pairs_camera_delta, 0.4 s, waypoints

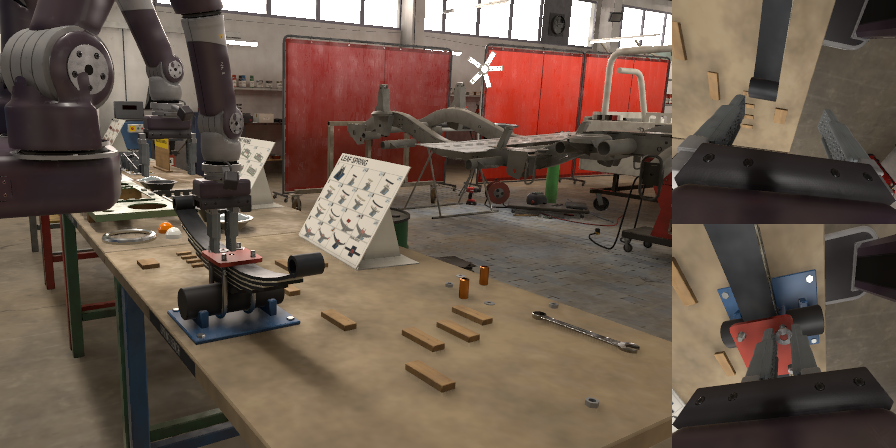R -209 39 1086, -2 98 20, -85 9 -52, 21. L -383 -123 1343, -2 98 20, -85 9 -52, 94. Base. Camera 425, 2 -98 -20

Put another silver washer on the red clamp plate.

R: position x=+2 y=+2 z=-1 rotation rx=-0.2 ry=+0.0 rz=+0.1 grip=-3 | L: position x=+0 y=+0 z=+0 rotation rx=+0.1 ry=+0.0 rz=+0.1 | base forward=+0 left=+0 turn_left=+0.0
